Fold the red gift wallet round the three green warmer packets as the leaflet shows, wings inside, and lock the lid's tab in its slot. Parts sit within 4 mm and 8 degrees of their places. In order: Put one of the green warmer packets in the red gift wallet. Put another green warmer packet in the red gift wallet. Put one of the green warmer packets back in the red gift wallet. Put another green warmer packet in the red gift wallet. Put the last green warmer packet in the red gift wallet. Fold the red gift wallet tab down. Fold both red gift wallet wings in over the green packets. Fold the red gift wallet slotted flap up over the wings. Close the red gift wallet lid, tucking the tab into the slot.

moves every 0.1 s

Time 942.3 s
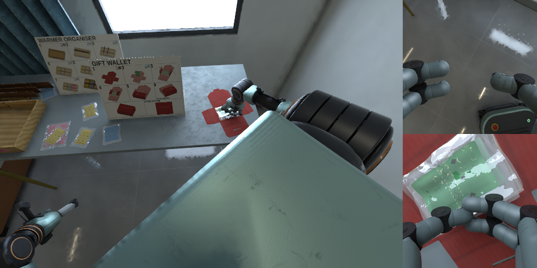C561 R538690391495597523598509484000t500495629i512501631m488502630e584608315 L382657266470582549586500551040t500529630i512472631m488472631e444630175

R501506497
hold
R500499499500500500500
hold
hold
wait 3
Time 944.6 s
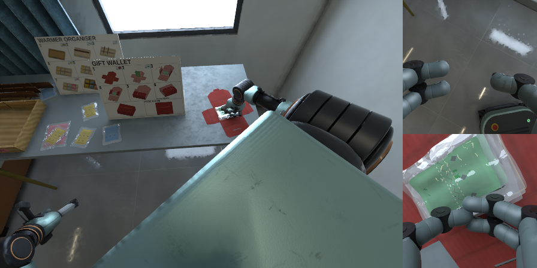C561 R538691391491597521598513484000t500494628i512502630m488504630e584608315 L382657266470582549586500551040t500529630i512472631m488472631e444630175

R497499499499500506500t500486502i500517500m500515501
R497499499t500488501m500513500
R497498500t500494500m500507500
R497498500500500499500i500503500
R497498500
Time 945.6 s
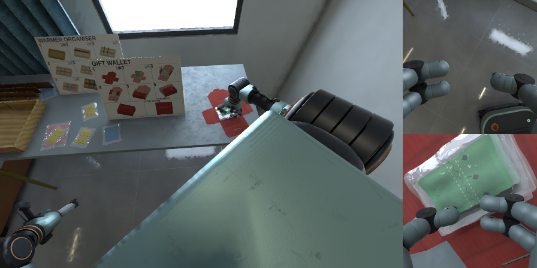C561 R535691391496598518598507483020t500481629i512518631m488518630e579611316 L382657266470582549586500551040t500529630i512472631m488472631e444630175

R499500499498501489500t500496500i500504500m500504500
R501500497501505492500t500491500i500509500m500509500
R502499496504510494500
R502499495505512496500
R501498495505513496500
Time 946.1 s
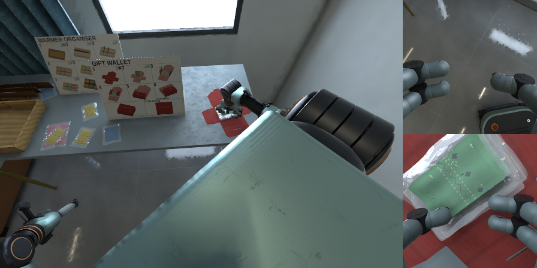C561 R536691390511597521595496470037t500473629i512526631m488526630e573615314 L382657266470582549586500551040t500529630i512472631m488472631e444630175

R502498496505513496500
R501499496505513496500
R501499496505513496500
R501497496505512497500
R501493497504507498500
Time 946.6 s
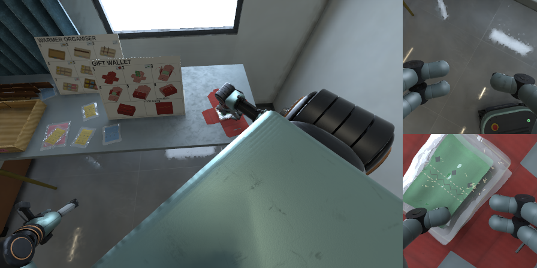C561 R537690388522594526586494449038t500472629i512527631m488527630e570619311 L382657266470582549586500551040t500529630i512472631m488472631e444630175

R501489498
R501485499503497500500
R501483500505493501500
R501480500508490502500
R501478500509488502500
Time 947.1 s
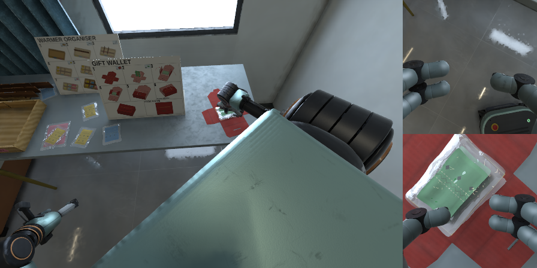C561 R537682389518591536590499457038t500472629i512527631m488527630e578615310 L382657266470582549586500551040t500529630i512472631m488472631e444630175

R500478499509488502500
R500480499508490502500
R500485500506492501500
R500490500504495501500
R500494499502497501500
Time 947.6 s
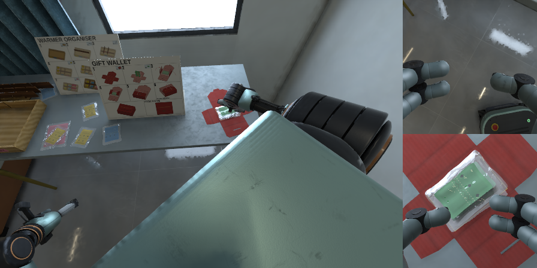C560 R536674389509587548596506471038t500472629i512527631m488527630e589607310 L382657266470582549586500551040t500529630i512472631m488472631e444630175

R500497499
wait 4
R501499499
hold
hold
R501499499500496499500t500494501i500508503m500507503
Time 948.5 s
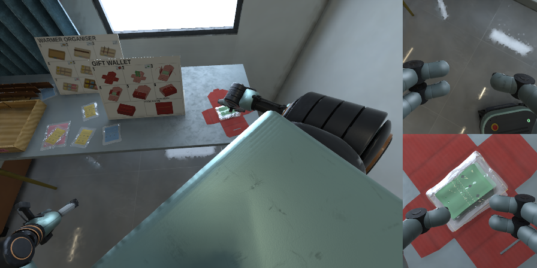C560 R537674389509587549596506472038t500472629i512527631m488527630e590605310 L382657266470582549586500551040t500529630i512472631m488472631e444630175

R501499500499492498500t500491508i500516514m500516514
R501500501498487497500t500480516i500519515m500519515
R502500502498484496500t500475514i500526512m500527512
R502500502497482496500t500475508i500518504m500518504
R502500502497481496500i500514501m500514501
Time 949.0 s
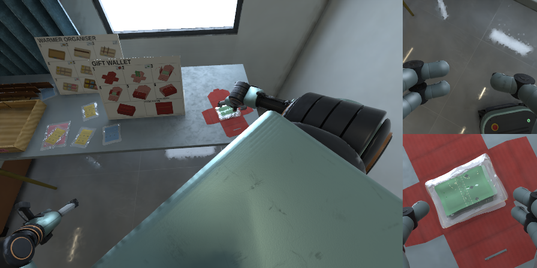C561 R537675391502589546600499498098t500442646i512557647m488557647e593601313 L382657266470582549586500551040t500529630i512472631m488472631e444630175

R501500502497481496500i500507500
R502500502497481496500t500497499m500504500
R502499502497481496500t500499500
R502499502497481496500
R502500502496481496500
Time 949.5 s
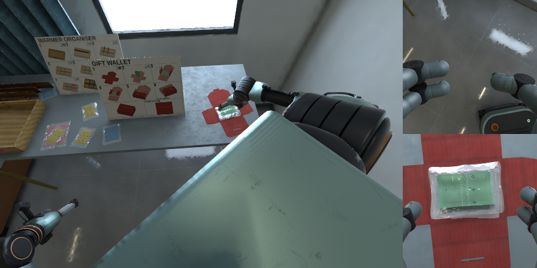C561 R538675392494591540594492532108t500437645i512562647m488562646e595595316 L382657266470582549586500551040t500529630i512472631m488472631e444630175

R501500502496481497500
R501499503497481497500
R502500502497481496500
R502500502497481496500
R501499502497481496500
